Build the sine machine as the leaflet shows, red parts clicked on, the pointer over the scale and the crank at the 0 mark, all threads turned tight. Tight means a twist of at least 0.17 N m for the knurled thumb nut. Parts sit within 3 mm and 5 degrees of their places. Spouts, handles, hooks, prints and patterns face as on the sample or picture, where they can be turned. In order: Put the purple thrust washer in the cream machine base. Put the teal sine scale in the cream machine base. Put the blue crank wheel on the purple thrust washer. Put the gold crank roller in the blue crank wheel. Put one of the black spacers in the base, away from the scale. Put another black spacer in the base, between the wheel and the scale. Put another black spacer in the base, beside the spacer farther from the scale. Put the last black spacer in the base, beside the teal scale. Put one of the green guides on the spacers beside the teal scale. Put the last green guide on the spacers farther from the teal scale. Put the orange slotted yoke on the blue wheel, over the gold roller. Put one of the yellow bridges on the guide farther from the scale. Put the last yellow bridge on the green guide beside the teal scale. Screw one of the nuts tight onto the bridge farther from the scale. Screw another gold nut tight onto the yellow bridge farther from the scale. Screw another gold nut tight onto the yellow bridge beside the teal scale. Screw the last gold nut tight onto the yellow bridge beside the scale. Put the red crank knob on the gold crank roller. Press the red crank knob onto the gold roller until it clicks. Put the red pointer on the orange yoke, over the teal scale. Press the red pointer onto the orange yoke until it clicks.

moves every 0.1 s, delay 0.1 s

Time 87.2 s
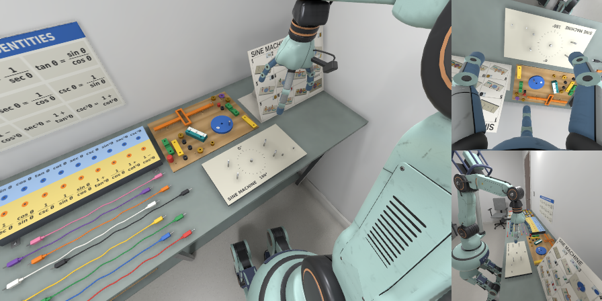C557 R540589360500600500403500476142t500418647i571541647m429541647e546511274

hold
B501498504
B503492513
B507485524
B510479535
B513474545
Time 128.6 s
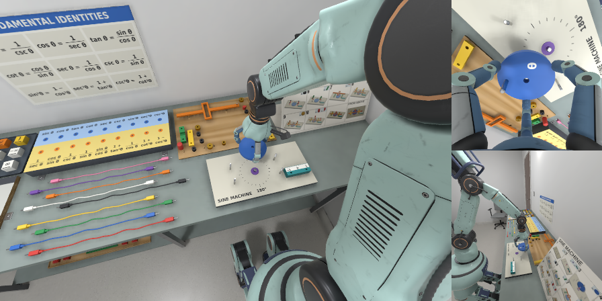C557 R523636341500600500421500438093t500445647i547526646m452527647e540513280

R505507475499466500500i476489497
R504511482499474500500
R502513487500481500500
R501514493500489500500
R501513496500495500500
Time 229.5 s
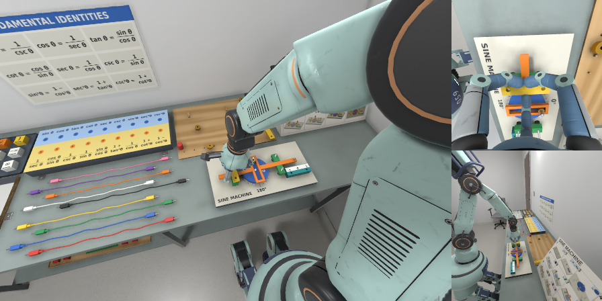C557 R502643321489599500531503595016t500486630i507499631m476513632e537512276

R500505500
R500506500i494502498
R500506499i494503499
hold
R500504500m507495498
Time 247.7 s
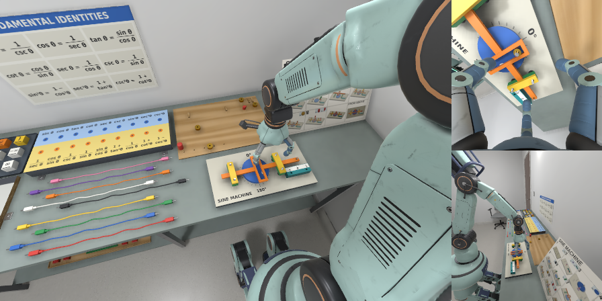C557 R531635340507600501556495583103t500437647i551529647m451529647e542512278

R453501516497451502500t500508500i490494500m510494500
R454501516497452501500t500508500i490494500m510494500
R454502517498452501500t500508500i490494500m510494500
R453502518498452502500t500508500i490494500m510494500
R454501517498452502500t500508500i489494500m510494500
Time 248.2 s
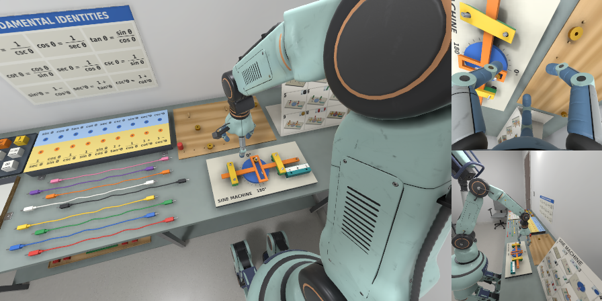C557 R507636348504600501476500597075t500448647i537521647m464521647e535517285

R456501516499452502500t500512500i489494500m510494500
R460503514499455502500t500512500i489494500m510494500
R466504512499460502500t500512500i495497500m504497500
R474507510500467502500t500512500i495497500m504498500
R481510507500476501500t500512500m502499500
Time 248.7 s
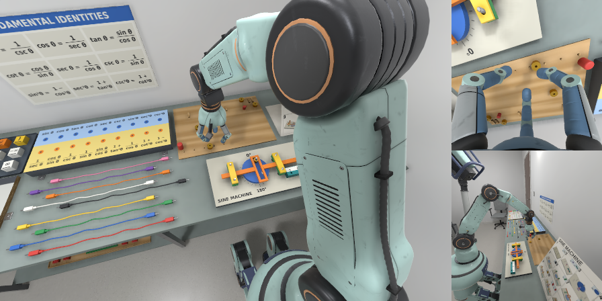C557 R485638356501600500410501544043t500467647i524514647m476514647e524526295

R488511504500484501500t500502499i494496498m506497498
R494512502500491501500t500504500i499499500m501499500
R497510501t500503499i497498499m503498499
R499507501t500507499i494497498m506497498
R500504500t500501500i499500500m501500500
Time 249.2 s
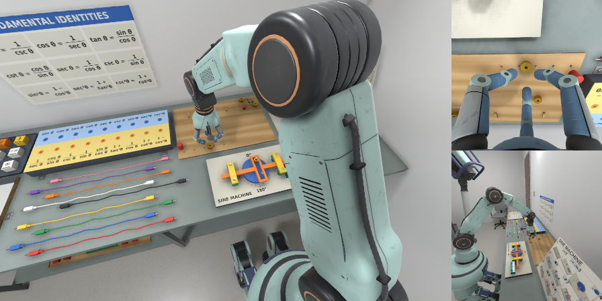C557 R481643357500600500404500529030t500475646i519511646m481511645e521530298

Rt500500501i503502501m497502501
R500501500
hold
hold
hold
R502506498500499500500
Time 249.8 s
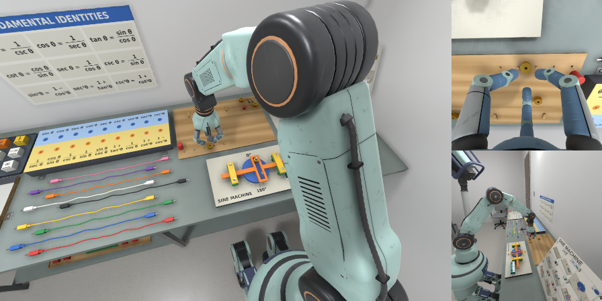C557 R481644357500600500404500529034t500475647i521512647m478513646e521530298

R503512496
R502515497
R501516498
R500515500
R500513500t500506500i496497500m504498500
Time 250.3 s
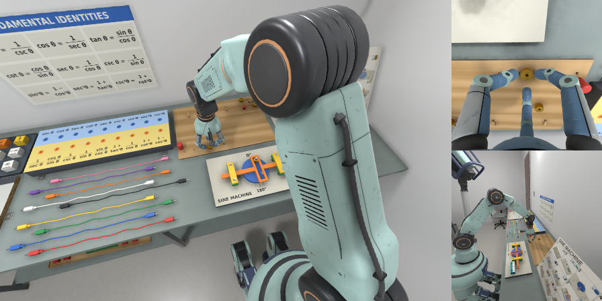C557 R482650356500600500404500529034t500475647i521512647m478513646e520532300

R500510500
R500506500t500506500i495497500m504498500
Rt500506500i495497500m504497500
Rt500506500i495498500m504497500
Rt500501500i499500500m504497500
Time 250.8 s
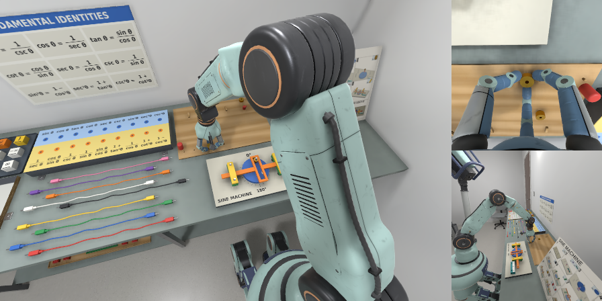C557 R482655356500600500404500529023t500482647i517510647m482511647e519534302

Rt500503498i496497498m503498498
Rt500506496i492494495m508496496
Rt500509496i489493494m509495495
Rt500507497i492495496m507496496
hold
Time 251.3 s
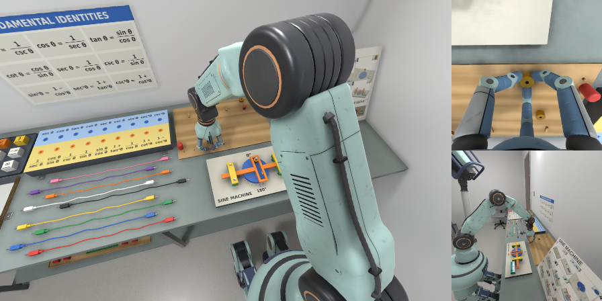C557 R482654356500600500404500529019t500484647i515509646m484510646e519534302

R501499499500499499500i492495496
R503493496500495499500m507495497
R507486491500490500500t500507497
R513477482500482500500i491494496m508495497
R519471475500475500500m509495496
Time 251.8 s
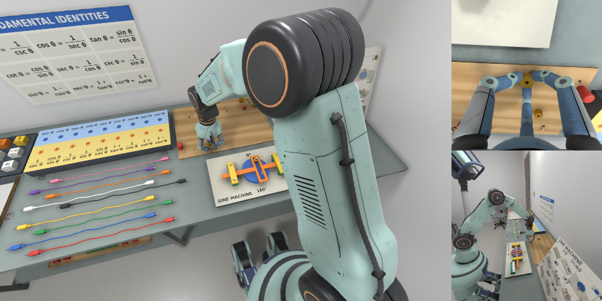C557 R484650353500600500402500517020t500484647i515509646m483510646e522529297

R525469468500468500500t500508496i491493495
R529471463499463500500i490493495m510494495
R527479465499464499500t500509496i490493494
R523488470500469499500
R517495478499476499500
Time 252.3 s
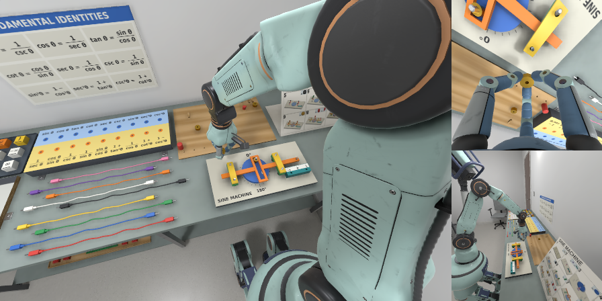C557 R497636336500600501410500457019t500484646i515509646m484510646e534514279

R511499485499483499500
R506504492499490500500
R503507496499495500500
R502506498
R501505499
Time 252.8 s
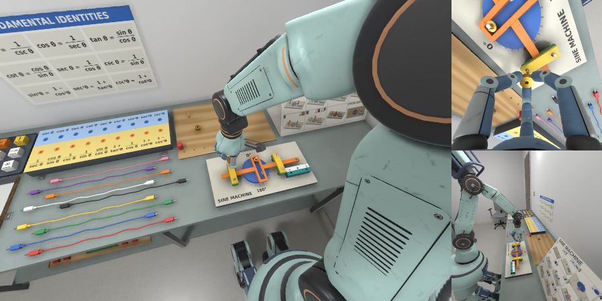C557 R502637330500600500422500437019t500484646i515509646m484510646e535513277

R500503500
hold
hold
R500500500
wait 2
R501502499501500500500
R502503498
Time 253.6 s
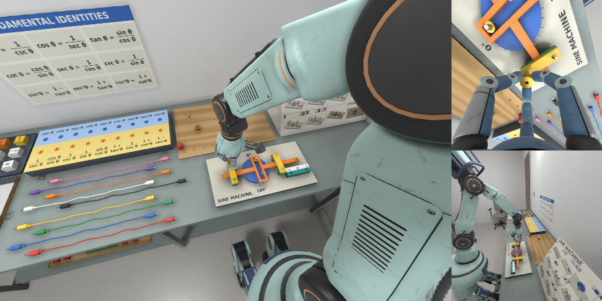C557 R502639329500600500422500438019t500484646i515509646m484510646e535513278

R501504499
R500504500
R500503500
R500503500500500501500i491492495
R500504500
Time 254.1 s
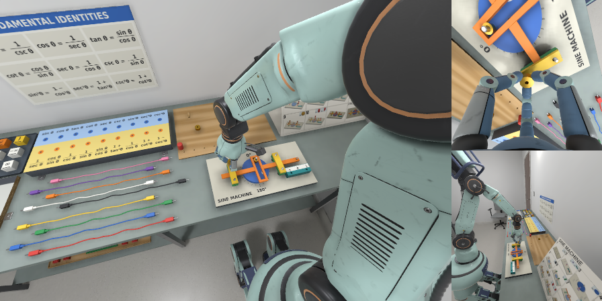C557 R503640329500600500422501437019t500484646i515509646m484510646e535514278

R500504500
hold
hold
hold
hold
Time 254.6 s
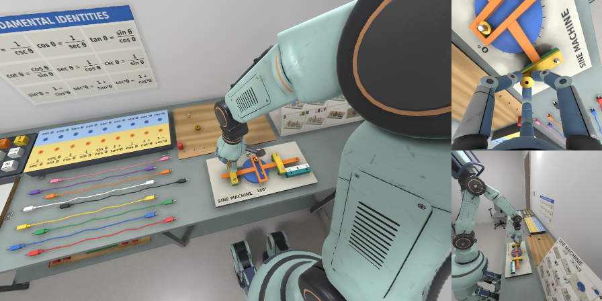C557 R503642329500600500422500437019t500484646i516508646m484510646e534514279

R500501500
R500501500500504500500
R500501500500523500500
R500501500500543500500
R500501499500552500500
R500501499500555501500
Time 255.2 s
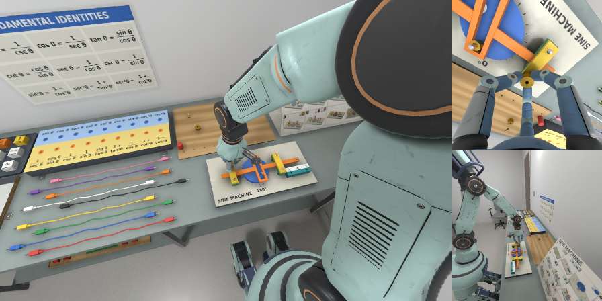C557 R503642329500600501403500476019t500484646i516508646m484510646e534514280

R500501500500555501500i489494495m509492495
R500501500499555501500
R499501500499555501500
R499501500500554500500
R499501500500554500500
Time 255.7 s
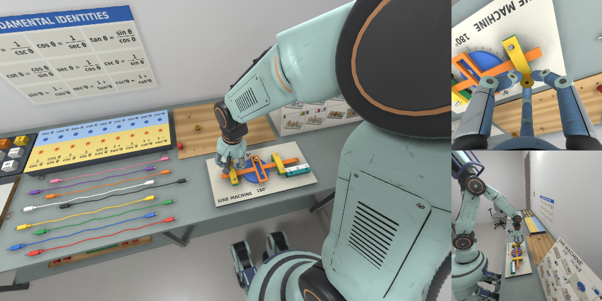C557 R502642329500600501438499578019t500484646i516508646m484510646e534514280

R500501501500555501500
R500501501500555501500
R499501501500555501500
R499501501500555501500
R500501501500555500500
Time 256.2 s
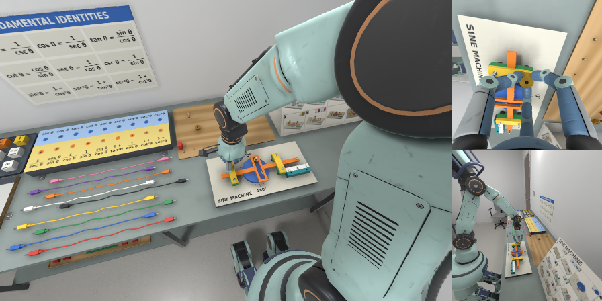C557 R502642329500600501525499597019t500483646i516508646m484510646e534514280

R500501501500554500500
R500501501500555501500
R500501501500555501500
R500501501500555500500
R501501501500555500500
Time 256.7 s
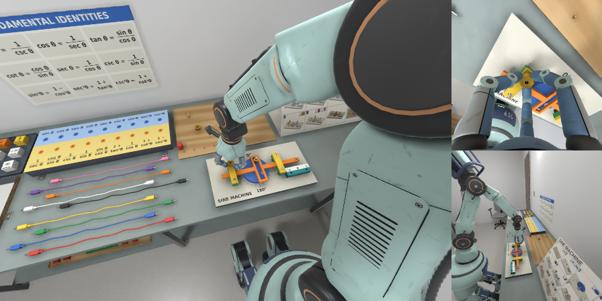C557 R502642329500600501596500528019t500483647i516508646m484509646e534515280

R501501501500554501500
R501501501500554501500
R501501501500551500500t500507497i492496496m506494496
R501501501500537500500t500502499i497499499m502498499
R500501501500519500500t500499500i501500500m500501500
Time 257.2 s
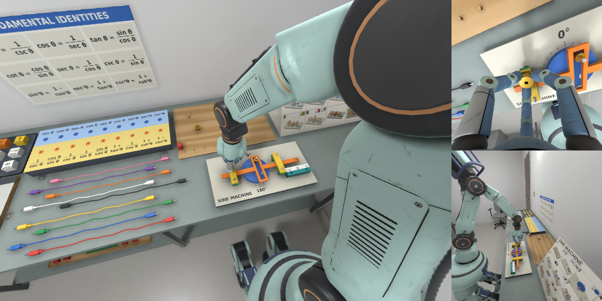C557 R503642329500600500577500437019t500483647i515508646m483509646e534515280

R500501500500508500500t500497500i503501500m498502500
Rt500495500i505502500m496502500
Rt500492500i506504500m494503500
Rt500494500m496502500
Rt500497500m499501500
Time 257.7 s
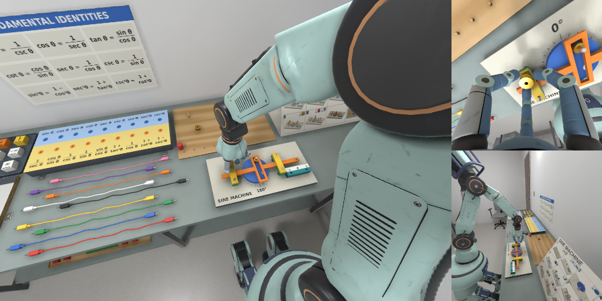C557 R503643329500600500569500428033t500475647i521512646m478512646e534515280

R500500501500496500500
R500500500500477500500m500500501
R500500500500456500500
R500499500500446499500
R500500500500445499500
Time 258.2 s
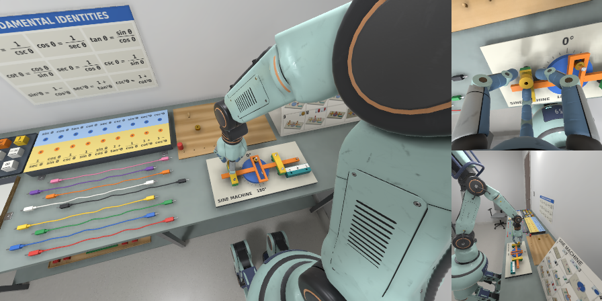C557 R503643329500600500594500465035t500474647i522513646m478513647e534515280

R499500500500445500500
R500500500500446500500
R500500500500446500500
R500500500500445500500
R500500500500444500500
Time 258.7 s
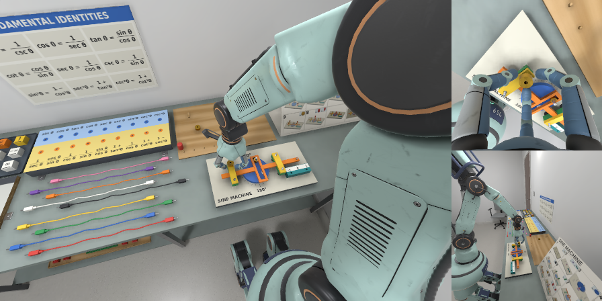C557 R502643329500600500571500570035t500474647i522513646m478513647e534515280

R500500500500444499500
R500500500500445499500
R499500499500446500500
R499500499500444500500
R500500500500445500500
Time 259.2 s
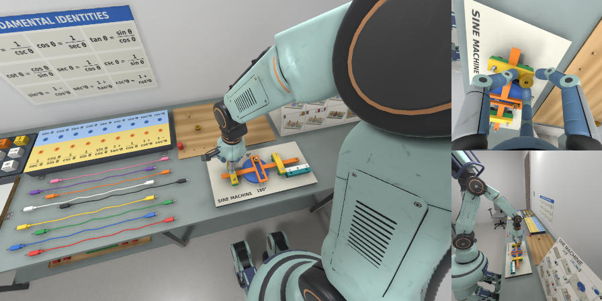C557 R502643329500600500485500599035t500474647i522513646m478513647e534515280

R500500500500445499500
R500500500500446499500
R500500500500445500500
R500500500500445500500
R500500500500446499500
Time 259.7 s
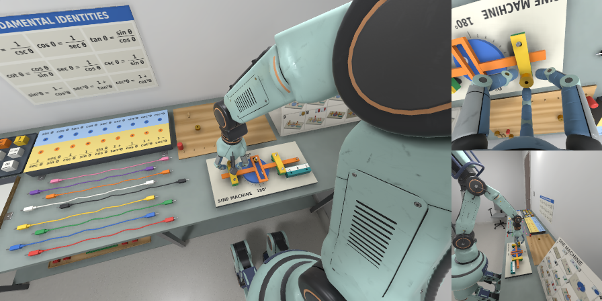C557 R502642329500600500407500537035t500474647i522513646m478513647e534515280

R500500500500445499500
R500500500500445500500
R500500500500445500500
R500500500501445500500
R500500500501445500500
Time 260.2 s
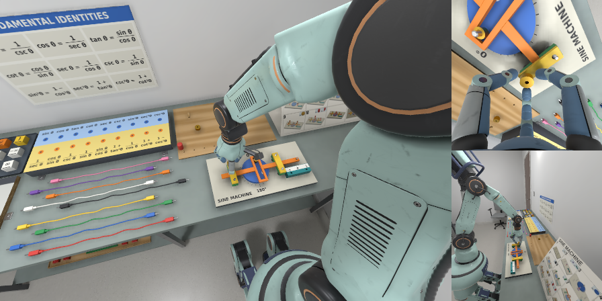C557 R502643329500600500421500439035t500474647i522513646m478513647e534515280

R500500500500444499500
R500500500500445499500t500506500i496498500m505497500
R500500500500445500500
R500500500500448500500i496498500m505497500
R500500500501465500500t500505500i496498500m505497500
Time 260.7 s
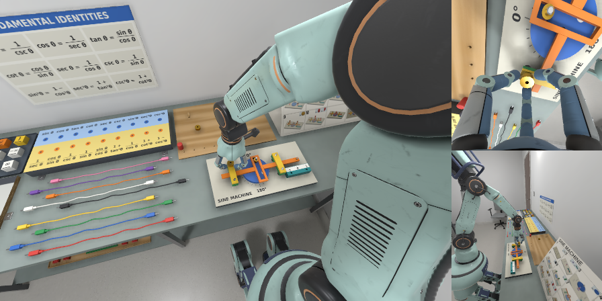C557 R502643329500600500512500401027t500479647i519511647m481511647e534515280

R500500500501484500500i496498500
R500500500500495500500t500502499i498499499m503498498
Rt500506497i493496497m508495496
Rt500510495i489493494m513493493
Rt500512494i487492492m515492491
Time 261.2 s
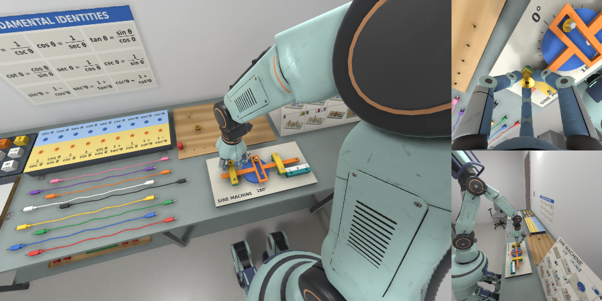C557 R502643329500600500536501407020t500482646i516510646m484509647e534515280

R500500500500504500500i487492492m515492491
R500500500500525500500
R500499500500547500500i487493493
R500499500500557500500t500509496i488495495m512492494
R500499500500559501500t500511495i486495493m513490492
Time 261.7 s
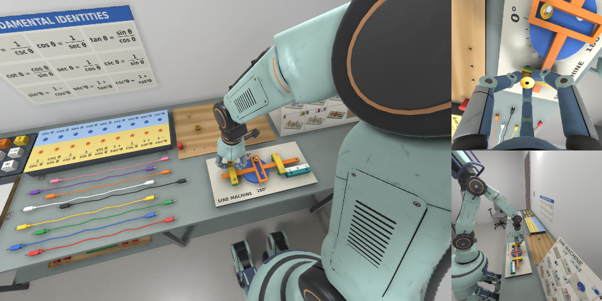C557 R502643329500600501478501402018t500483646i516507645m486509646e534515280

R500499500500559501500t500512494i484494492m515489491
R500499500499559501500
R500499500499560500500i484494492
R500499500500560500500i484495492m514489491
R499499500500559500500
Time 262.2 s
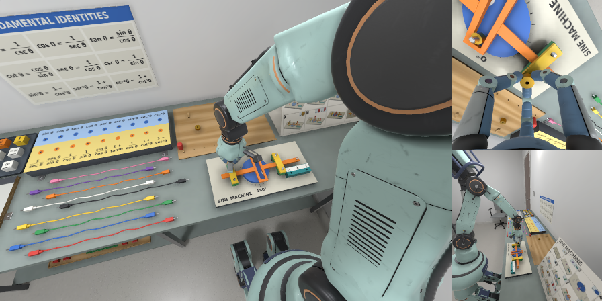C557 R502643329500600500406500466018t500483646i516508646m486509646e534515280

R499499500500559501500
R499499500500560501500
R500499500500560501500
R499499500500559501500
R499499501500559501500
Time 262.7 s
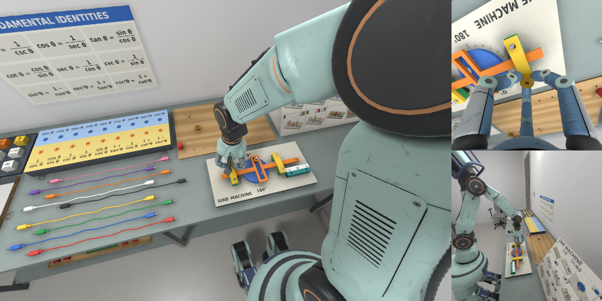C557 R502643329500600500428500569018t500483646i516508645m485508646e534515280

R500499501500559500500
R500499501500560500500
R500499501500559501500
R500499501500559501500
R500499501500559501500
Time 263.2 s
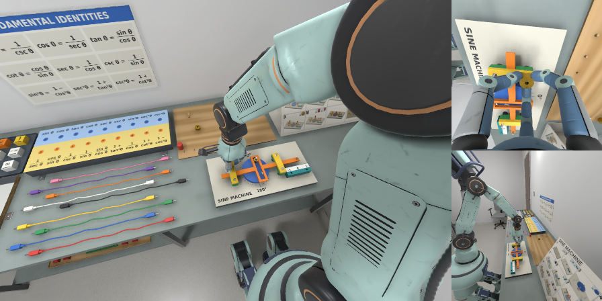C557 R502643329500600500541500591018t500483646i515508645m485508646e534515280

R500499501500559501500
R500499501500559500500
R500499500500559500500
R500499500500559500500i485496493
R500499500500559500500
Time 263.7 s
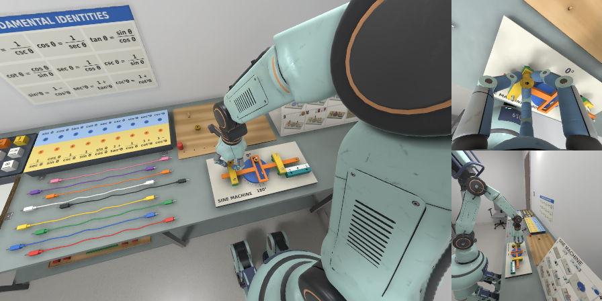C557 R502643329500600500599500514018t500483646i515508645m485508646e534515280

R500499500500559500500
R500499500500555501500t500509496i488496495m512492494
R501499500500539500500t500503499i496498498m504497498
R501499500500521500500t500499500i501500500m499501500
R500499500500509500500t500497500i503501500m498502500
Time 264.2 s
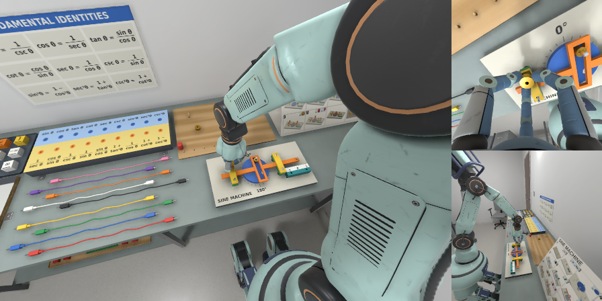C557 R502643329500600500572500431020t500482646i515509646m484508647e534515280

Rt500495500i504503500m496502500
Rt500493500i506504500m494503500
Rt500495500i504503500m495503500
Ri502501501m497502500
R500500500500496500500i501500501
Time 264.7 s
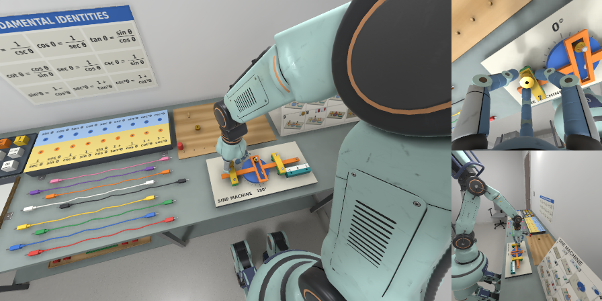C557 R502643329500600500569500428034t500475646i521513646m478512647e534515280

R500500500501477500500
R500500500501456500500
R500500500500447499500
R500500500500445499500
R500500500500445500500
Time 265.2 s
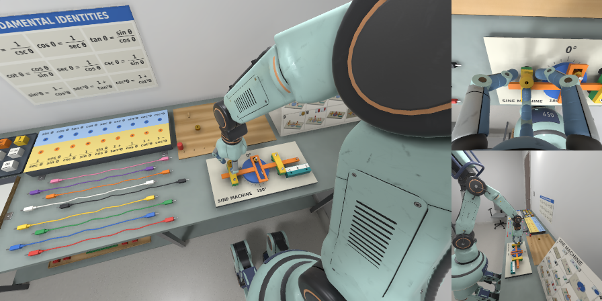C557 R502643329500600501599500484035t500475646i522512647m478512647e534515280

R500500500500445500500
R500500500500444499500
R500500500500444499500
R500500500500445500500
R500500500500446500500
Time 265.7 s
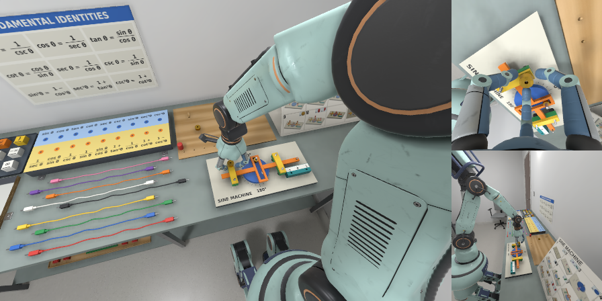C557 R502643329500600501563500578035t500475646i522512647m478512647e534515280

R500500500500445500500
R500500500500444499500
R500500500500445499500
R500500500500445500500
R500500500500445500500
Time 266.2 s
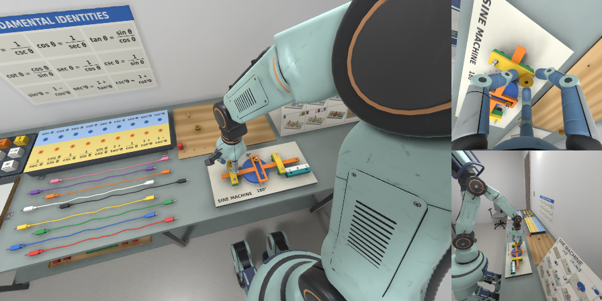C557 R502643329500600500465500594035t500475646i522512647m478512647e534515280

R500500500500444499500
R500500500500445499500
R500500500500446500500
R500500500500446500500
R500500500501444500500
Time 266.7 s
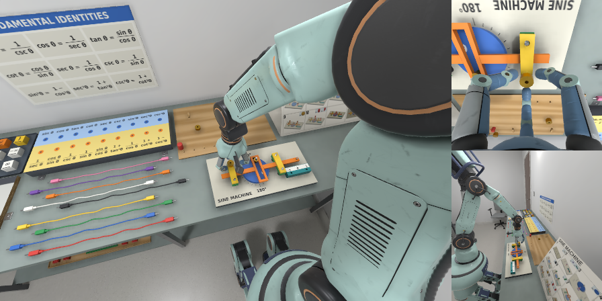C557 R502643329500600500400500508035t500475646i522512647m478512647e534515280

R500500500501444499500
R500500500500445499500
R500501500500445499500
R500500500500445500500
R500500500500444500500
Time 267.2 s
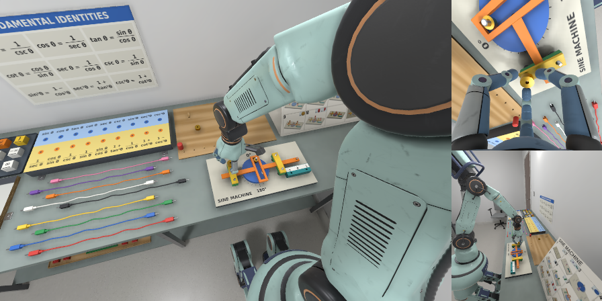C557 R502643329500600501435500424035t500475646i522512647m478512647e534515280

R500500500500445499500t500504501i495498500m505498500
R500500500500446499500
R500500500500448500500t500504500i495497500
R500500500500465500500t500506500i495497500m505497500
R500500500501484500500t500503499i497498499m503498499
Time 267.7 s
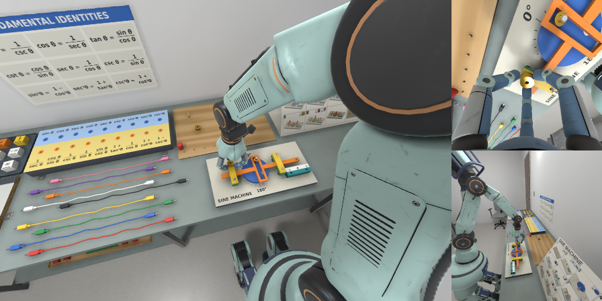C557 R502643329500600500531500405024t500480647i517510647m483510647e534515280

Rt500507497i492495496m508495496
R500500500500499500500t500510495i487492492m513492492
Rt500512494i484490490m517491490
hold
Rm516492492
hold
R500498500
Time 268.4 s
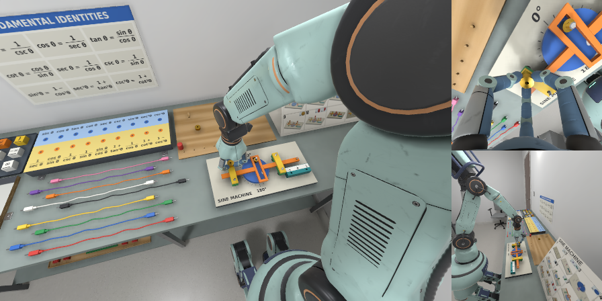C557 R502643329500600501536500407018t500483645i515509646m484508646e534515280

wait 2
R500498501500525500500
R500498501500550501500
R500498500500558501500
R500498500500558500500
R500498500500558500500
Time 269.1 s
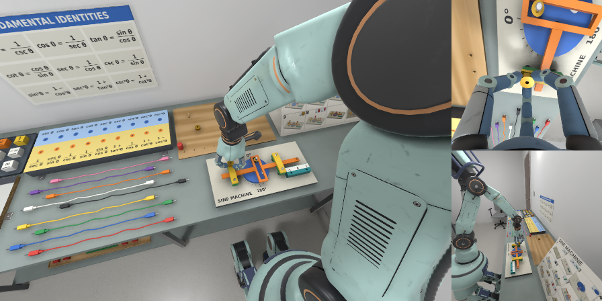C557 R502643329500600501478500403018t500483645i516508646m485509646e534515280

R500498500500560501500
R500498500500560501500i483493491m514492492
R500498500500559501500
R500498500499559501500
R500498500499559501500
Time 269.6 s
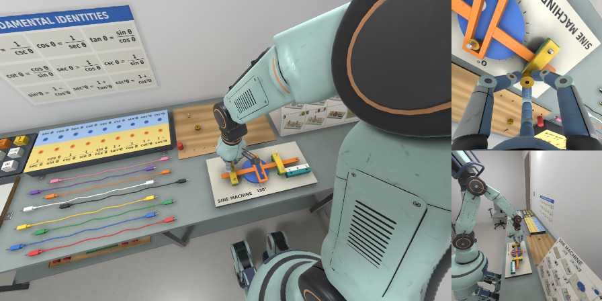C557 R502643329500600501403500477018t500483645i516508646m486509646e534515280

R500498500500558500500
R499498500500559500500
R499498500500559501500
R499498500500559501500
R499498500500558501500
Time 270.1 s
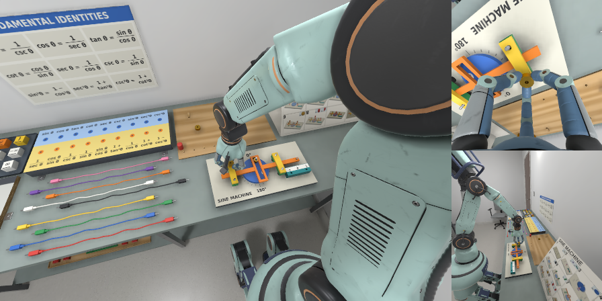C557 R502643329500600501445500583018t500483646i516508646m485508646e534515280

R499498500500559501500
R499498500500560501500
R499498500500560501500
R499498501500560501500
R499498501500559500500
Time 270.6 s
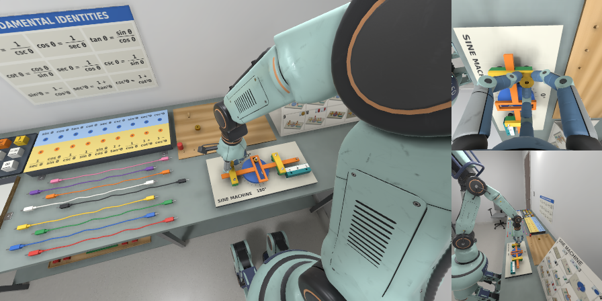C557 R502643329500600500540500592018t500483645i515508646m485508646e534515280

R499498501500559500500
R499498501500559501500
R499498501500559501500
R500498501500559501500
R500498501500559500500
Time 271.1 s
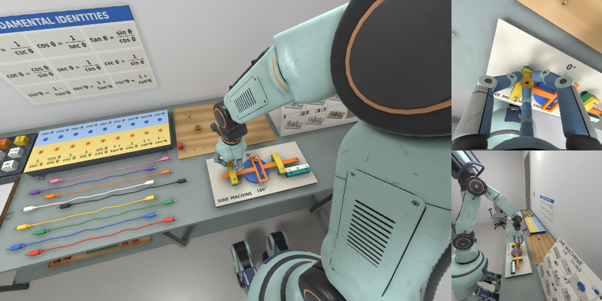C557 R502643329500600500600500505018t500483645i515508646m485509646e534515280

R500498501500556500500t500508497i488495494m511493494
R500498501501539500500t500503499i496498498m504498498
R500498500501521500500t500499500i501500500m499501500
R500498500500508500500t500497500i503501500m498501500
Rt500495500i504502500m496502500
